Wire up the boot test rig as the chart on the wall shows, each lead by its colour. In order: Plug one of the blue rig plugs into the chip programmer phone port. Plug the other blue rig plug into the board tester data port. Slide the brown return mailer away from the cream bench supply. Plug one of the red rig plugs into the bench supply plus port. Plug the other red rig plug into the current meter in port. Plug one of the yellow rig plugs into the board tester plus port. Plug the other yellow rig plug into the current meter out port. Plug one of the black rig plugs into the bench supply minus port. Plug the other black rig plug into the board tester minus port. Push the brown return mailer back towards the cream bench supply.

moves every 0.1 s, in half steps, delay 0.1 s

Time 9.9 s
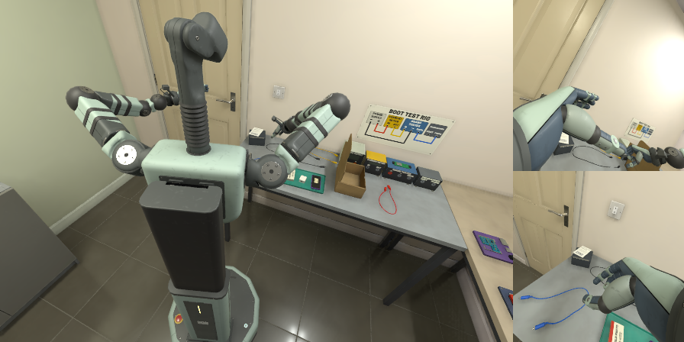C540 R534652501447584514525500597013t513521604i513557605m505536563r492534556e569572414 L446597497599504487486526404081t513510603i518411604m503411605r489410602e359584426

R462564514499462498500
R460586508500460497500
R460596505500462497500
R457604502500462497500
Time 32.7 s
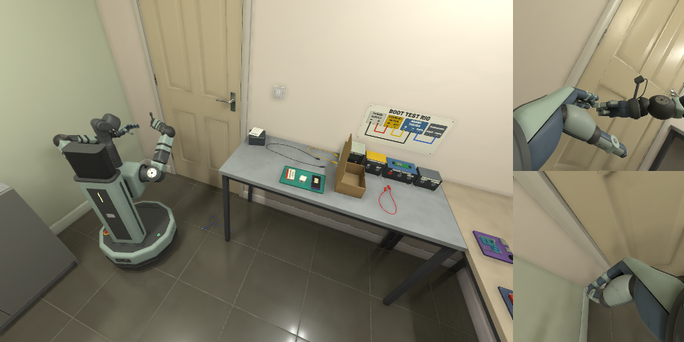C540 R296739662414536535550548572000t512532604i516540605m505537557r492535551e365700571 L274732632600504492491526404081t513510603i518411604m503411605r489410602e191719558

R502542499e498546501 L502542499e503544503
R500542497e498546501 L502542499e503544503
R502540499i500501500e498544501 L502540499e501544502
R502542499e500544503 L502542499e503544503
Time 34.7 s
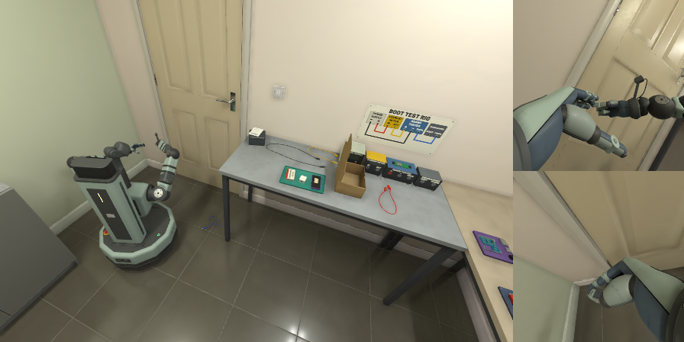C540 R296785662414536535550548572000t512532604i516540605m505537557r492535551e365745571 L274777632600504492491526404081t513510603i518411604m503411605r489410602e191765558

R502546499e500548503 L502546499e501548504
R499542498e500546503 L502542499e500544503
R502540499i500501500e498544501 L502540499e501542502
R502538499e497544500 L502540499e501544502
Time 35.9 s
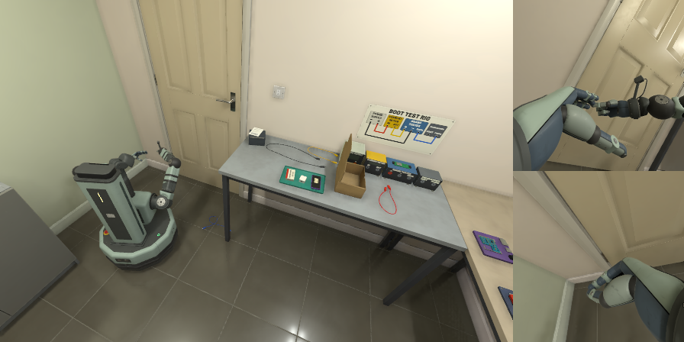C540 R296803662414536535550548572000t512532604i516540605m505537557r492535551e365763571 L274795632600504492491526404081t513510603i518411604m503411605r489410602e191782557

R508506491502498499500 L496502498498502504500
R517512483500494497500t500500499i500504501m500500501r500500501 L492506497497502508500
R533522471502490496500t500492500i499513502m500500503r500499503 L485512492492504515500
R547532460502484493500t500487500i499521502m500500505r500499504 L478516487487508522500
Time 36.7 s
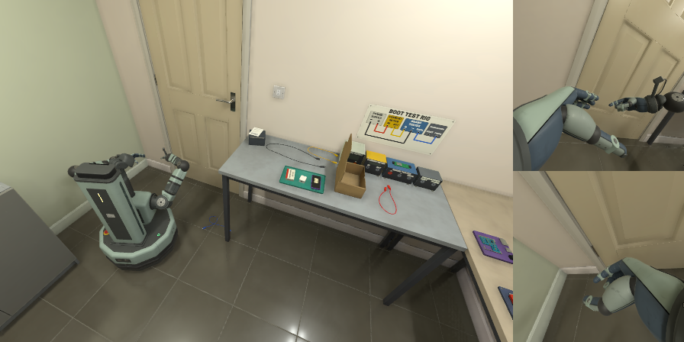C540 R313815647412543520539541582017t512519604i513560606m505537562r492534555e386764563 L265803628594528481478507403081t513510603i518411604m503411605r489410602e189776550

R572554436504474489500 L466528485482512534500
R572552436502476487500i500499500 L466526485482512534500
R570552437502476487500t501501501 L467528483482510534500
R571552439504476489500 L466526485482510534500
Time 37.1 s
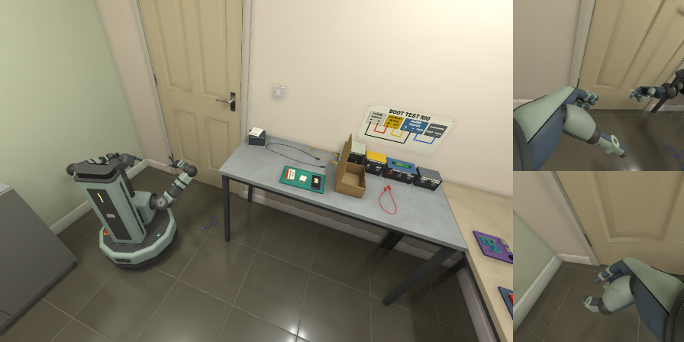C540 R327827633414550506527536589016t512519604i513559606m505537562r492534556e401770554 L258809625583546469471488405081t513510603i518411604m503411605r489410602e193769548

R573554438504476489500 L467528486482512534500
R570552437505476488500t500501500 L469528485480512533500
R572554436507476489500 L469528485480510533500
R570552437507476489500e553550442 L467528486482510534500
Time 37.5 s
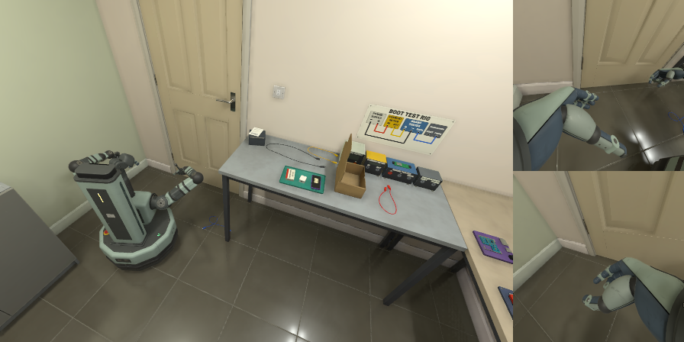C540 R342838619418557493514531594015t513520604i513559606m505537562r492534556e413777543 L250816621568559456470467410081t513510603i518411604m503411605r489410602e200762550

R572554436508476488500 L469528485482512534500
R572552436508476488500 L469528485482512531500
R572552436509476489500 L470526486484510530500
R572552436508478491500e535586430 L474524488485508526500
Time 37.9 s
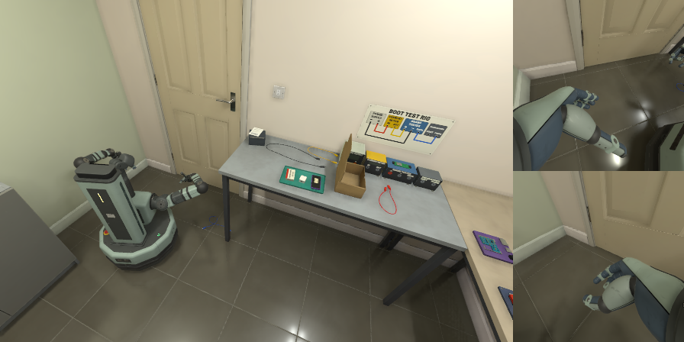C540 R356849605424563483500525597014t513521604i513559606m505537562r492534556e423790529 L243822618549566443473450418081t513510603i518411604m503411605r489410602e209758554

R570554434507478489500e532630430 L484516490490506519500
R566552436507476489500e513652436 L490510495495504512500
R569552433508476491500e500628445 L495504497
R571552432509476489500e493584448
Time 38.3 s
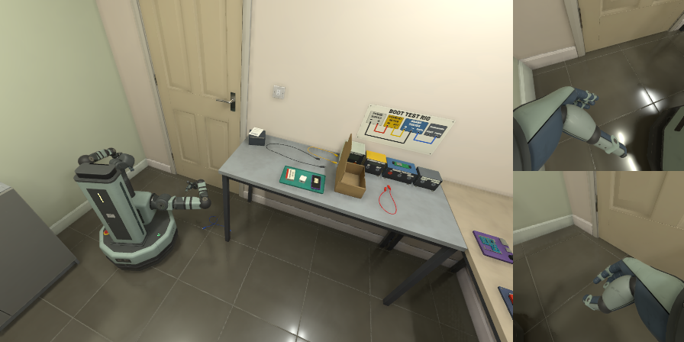C540 R370861592432569475484519597014t513521604i513559606m505537562r492534556e426818515 L240824617541567438476443422081t513510603i518411604m503411605r489410602e214756556

R573552432508478488500
R573552435509478489500 L500500500
R572552436511478491500e495510460
R572554433511478491500e498494464
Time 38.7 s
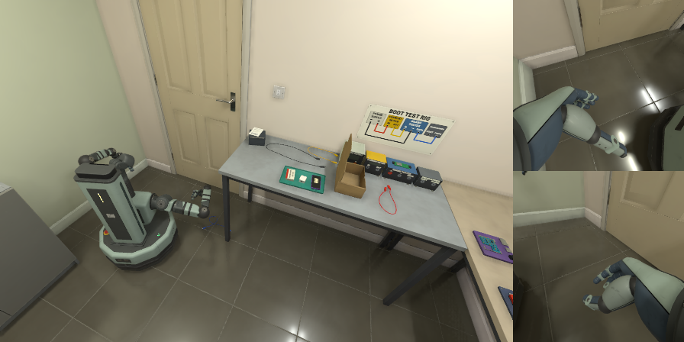C540 R385872578440575471471514595014t513521604i513559606m505537562r492534556e424827505 L240824617541567438476443422081t513510603i518411604m503411605r489410602e214756556

R569552436511478491500e500484469
R570552434510478494500e500478476
R569552436510478494500e501476486
R570552434512478492500e501478492
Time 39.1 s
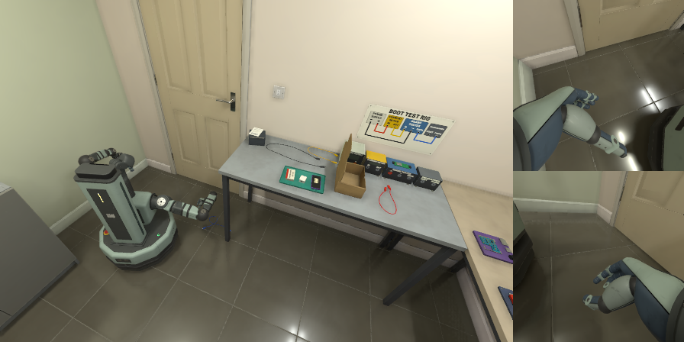C540 R400884564448579468457508590014t513521604i513559606m505537562r492534556e424823499 L240824617541567438476443421081t513510603i518411604m503411605r489410602e214756556

R567552434512478492500
R566552436512478492500
R564552440510478494500
R558550448510482494500
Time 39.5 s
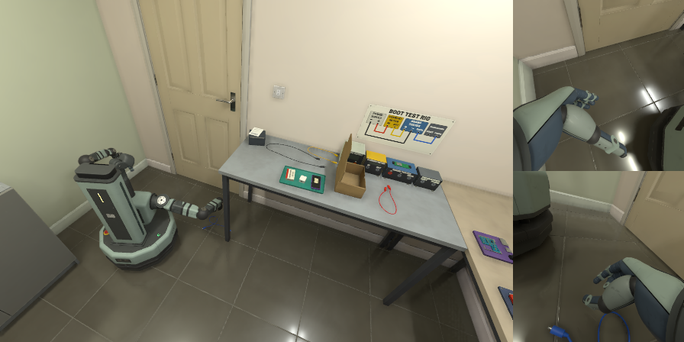C540 R414895550457584468444503583014t513521604i513559606m505537562r492534556e425819501 L240825617541567438476443422081t513510603i518411604m503411605r489410602e214756556

R547552460508486493500
R536550472505490496500
R527544482
R518536490
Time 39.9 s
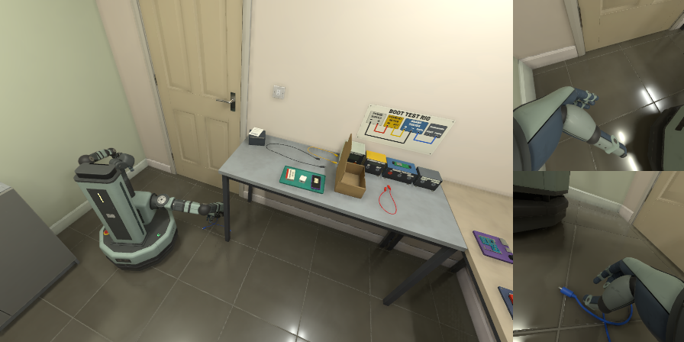C540 R422905543461586468438501579014t513521604i513559606m505537562r492534556e427817509 L240825617541567438476443422081t513510603i518411604m503411605r489410602e214756556

R510526497
R506516498
R503506500502500499500
hold
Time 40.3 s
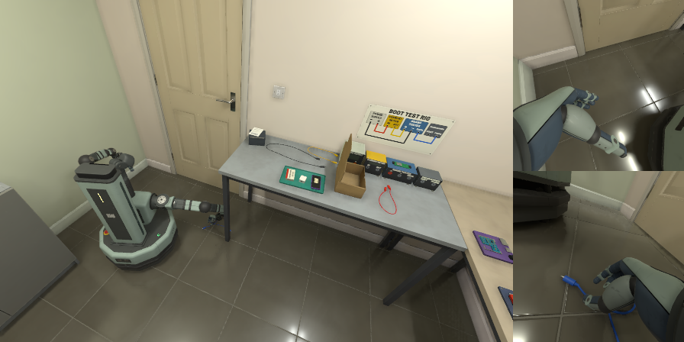C540 R424910543461586468438501579014t513521604i513559606m505537562r492534556e427816512 L240825617541567438476443422081t513510603i518411604m503411605r489410602e214756556

hold
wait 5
R498498501
hold
hold
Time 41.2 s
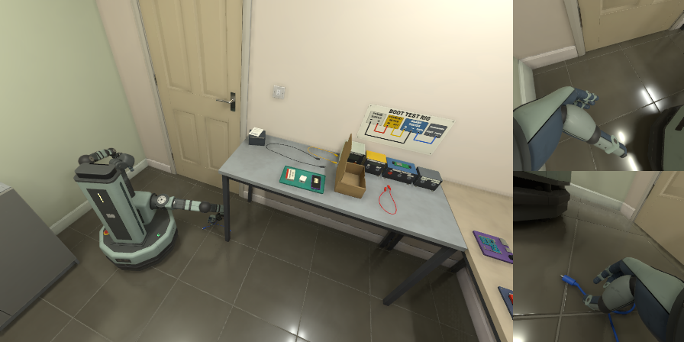C540 R424910543461586468438501579014t513521604i513559606m505537562r492534556e427816512 L240825617541567438476443422081t513510603i518411604m503411605r489410602e214756556

hold
R490502495
R481506490
R467510483
R460510481499498498500
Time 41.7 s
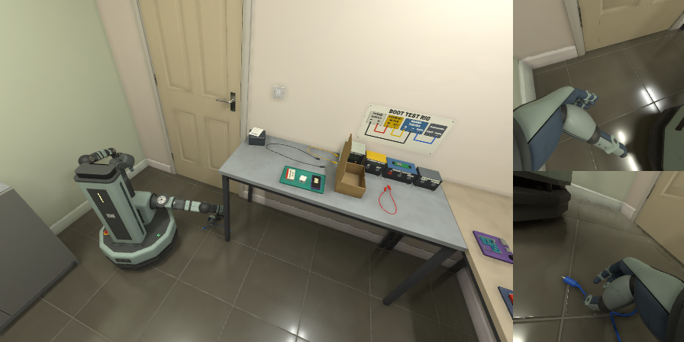C540 R421911542461587468438501579014t513521604i513559606m505537562r492534556e426818508 L240825617541567438476443422081t513510603i518411604m503411605r489410602e214756556

R457512481
R464514483
R474514485
R487510490
